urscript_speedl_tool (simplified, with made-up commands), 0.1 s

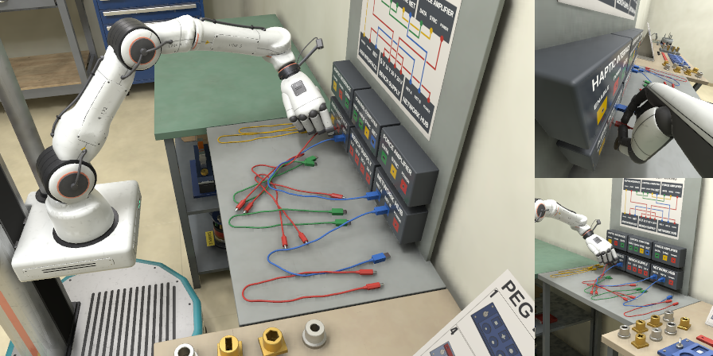R 158 723 1124, 43 90 3, 15 -4 -99, 0, tips 26 53 155, 27 79 156, 9 64 89, -14 61 79, -31 59 72. Base. Camera 775, -2 62 78, 100 3 0

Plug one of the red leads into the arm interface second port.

speedl(in_tool([0.013, -0.004, 0.007, 0.00, 0.00, 0.00]), a=5)
rq_move(255)
set_thumb([0.000, 0.000, 0.000])
set_index([0.000, 0.000, 0.000])
set_middle([0.000, 0.000, 0.000])
set_ring([0.000, 0.000, 0.000])
set_little([0.000, 0.000, 0.000])
set_base([0.000, 0.000, 0.00])
